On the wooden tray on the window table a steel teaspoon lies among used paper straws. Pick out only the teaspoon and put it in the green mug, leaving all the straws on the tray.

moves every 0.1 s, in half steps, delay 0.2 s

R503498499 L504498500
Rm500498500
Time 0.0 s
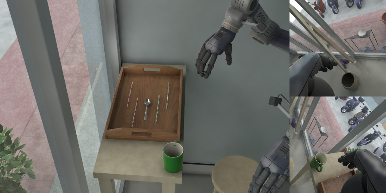C540 R558681502500600500420500440096t515488623i521606624m504606625r487607622l472604602e615681564 L577695394500600500580500560096t515512623i521394624m504394625r487393622l472396602e659679373

R504498500i498500500m500481499r500489501l500498501
Ri496500500m500456485r500458494l502476507
Ri495500500m502444462r502436467l506446496
Rm502457456r503448447l507438468
Ri498500500m502481468r502476454l504461454 L503500499
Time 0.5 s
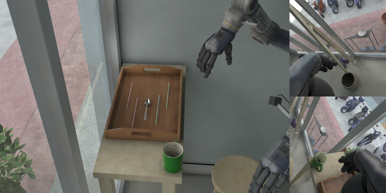C540 R558681502500600500420500440087t515488623i518605624m504574618r487579621l473591608e615681564 L577695394500600500580500560096t515512623i521394624m504394625r487393622l472396602e659679373

Rm501495486r501496475l502487462
Rm500499493r500500493l500501483
Rt500501500i499499500m500500495r500500496
R495502504502502501500t500509501i499491501l501500498
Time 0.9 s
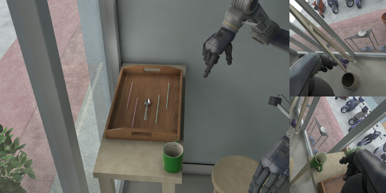C540 R558681502500600500420500440071t515488623i516605624m506544579r490540570l478539566e615681564 L577695394500600500580500560096t515512623i521394624m504394625r487393622l472396602e659679373

R484508511505508503500t500512501i500489501r500500499
R468518520510514504500t500514500i500485497
R452528531514518504500t500512494i500487490
R440538538516522505500t500513487i501485483e497494498
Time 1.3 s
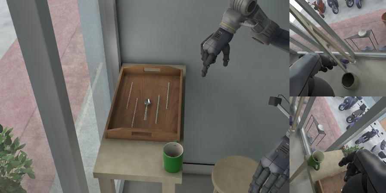C540 R555683504499600503418501443057t515497624i515595625m506544574r490540566l479539560e614681564 L577695394500600500580500560096t515512623i521394624m504394625r487393622l472396602e659679373

R435546542517526506500t500512484i501489486
R434554543519526507500t501510487i502490492
R434560541519524507500t501513493i501490498
R434562541517524506500i500495500
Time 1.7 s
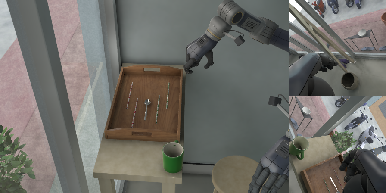C540 R541692514498599515409504459031t516514611i516577608m506544574r490540566l479539560e614680564 L577695394500600500580500560096t515512623i521394624m504394625r487393622l472396602e659679373

R436566540517524506500t500504499i500495500e483510486
R439570539517522506500i500497500
R441570536516520505500t500499500
R442572534513520506500t500501500
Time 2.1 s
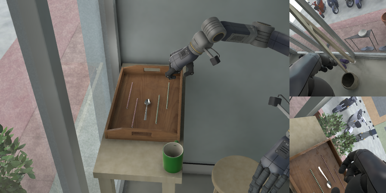C540 R526707524498596529403506477018t516524606i517569608m506544574r490540566l479539560e610683561 L577695394500600500580500560096t515512623i521394624m504394625r487393622l472396602e659679373

R444576535513518506500t501504500
R448580533513516506500t500501500i500498499l500500499e476526471
R449582532513516506500t501504499i501494498m500500498r500501498l500500498e474522467
R450582530511516505500t500501500i500498500m501500500r500500499l500500499e471526460
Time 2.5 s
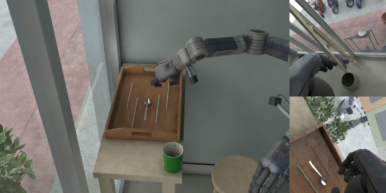C540 R513724532501592539400505492015t517525606i517567608m506544574r490540566l479539560e605688556 L577695394500600500580500560096t515512623i521394624m504394625r487393622l472396602e659679373

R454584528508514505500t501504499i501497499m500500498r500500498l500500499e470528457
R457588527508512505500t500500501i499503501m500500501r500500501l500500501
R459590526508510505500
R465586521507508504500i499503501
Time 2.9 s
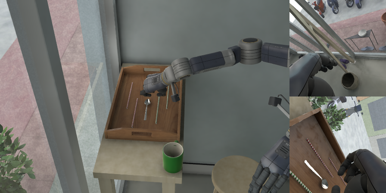C540 R503740539503589545400503502011t517527606i518564607m507543573r490540565l479539559e599693548 L577695394500600500580500560096t515512623i521394624m504394625r487393622l472396602e659679373

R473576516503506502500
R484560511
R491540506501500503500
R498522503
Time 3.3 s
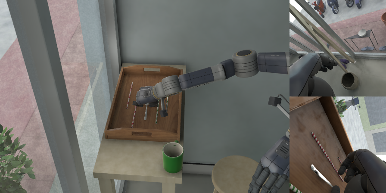C540 R494759544505587550400501509013t517527607i517567608m506543574r490540566l479539560e593700536 L577695394500600500580500560096t515512623i521394624m504394625r487393622l472396602e659679373

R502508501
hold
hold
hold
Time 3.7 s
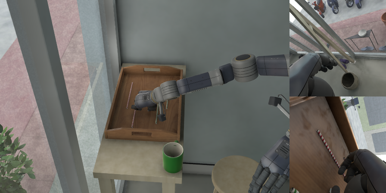C540 R492766545504587550400500509013t517527607i517567608m506543574r490540566l479539560e592702532 L577695394500600500580500560096t515512623i521394624m504394625r487393622l472396602e659679373

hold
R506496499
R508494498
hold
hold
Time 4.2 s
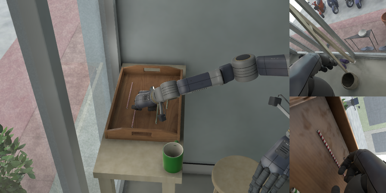C540 R493766545504587550400500509013t517527607i517567608m506543574r490540566l479539560e592702532 L577695394500600500580500560096t515512623i521394624m504394625r487393622l472396602e659679373

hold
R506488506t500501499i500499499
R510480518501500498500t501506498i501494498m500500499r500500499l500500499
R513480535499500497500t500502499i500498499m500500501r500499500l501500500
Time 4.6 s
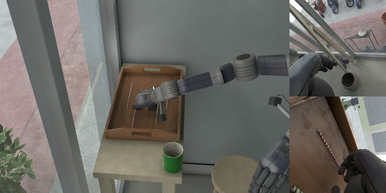C540 R493765545504587550400500509013t517527607i517567608m506543574r490540566l479539560e593702533 L577695394500600500580500560096t515512623i521394624m504394625r487393622l472396602e659679373

R515486550499500497500t501507498i501494498m500500498r500500498l500500498
R518490557499500497500t500499501i500501501m500500501r500500501l500500501e508488524
R518494557499500497500t500501500i500497500m500500499r500501500l500500499e508490521
R518498557500500496500t500496502i500502502m500500501r500500501l500500501
